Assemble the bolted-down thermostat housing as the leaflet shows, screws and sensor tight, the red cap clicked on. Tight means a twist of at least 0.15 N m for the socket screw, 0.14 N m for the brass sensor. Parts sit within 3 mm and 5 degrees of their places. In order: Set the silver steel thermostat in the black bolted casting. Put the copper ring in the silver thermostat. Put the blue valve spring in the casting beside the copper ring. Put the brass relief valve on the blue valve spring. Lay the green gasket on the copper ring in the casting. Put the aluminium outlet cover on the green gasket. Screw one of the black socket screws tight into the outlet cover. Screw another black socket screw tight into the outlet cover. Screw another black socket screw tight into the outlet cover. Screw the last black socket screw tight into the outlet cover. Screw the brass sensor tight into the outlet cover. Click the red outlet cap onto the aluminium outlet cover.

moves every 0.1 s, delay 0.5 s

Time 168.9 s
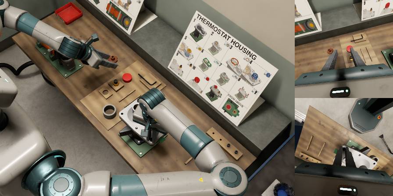C557 R500802399501600499415501553012e548730330 L457812501552578536558499418054e346748513

R498499500501578500500e499505500
R498499500501578500500
R498500501501578499500
R499499501500578499500
R499499501500577499500
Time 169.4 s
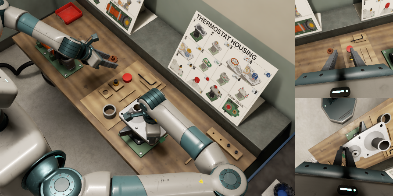C557 R500802399501600499505501600012e548732329 L457811501552578536558499418054e346748513

R499499501501577500500e499506499
R499499501501577499500
R499499501501561499500
R500499501501538499500
hold
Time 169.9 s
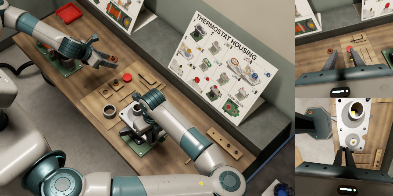C557 R500802399501600499594500534012e547736329 L457811501552578536558499418054e346748513

hold
R500499501
hold
hold
R500499501501522500500
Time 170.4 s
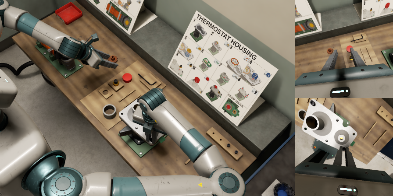C557 R500802399500600499589500455012e547737329 L457811501552578536558499418054e346747513

R500499501501544499500e500502500
R500499501501562499500
R500499501500565499500
R500499500500549500500
R499499500500528500500
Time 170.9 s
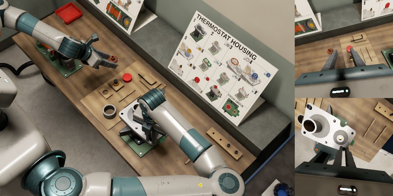C557 R500802399500600499587500451012e547737329 L457811501552578536558499418054e346747513

hold
hold
hold
hold
R498499500500522500500
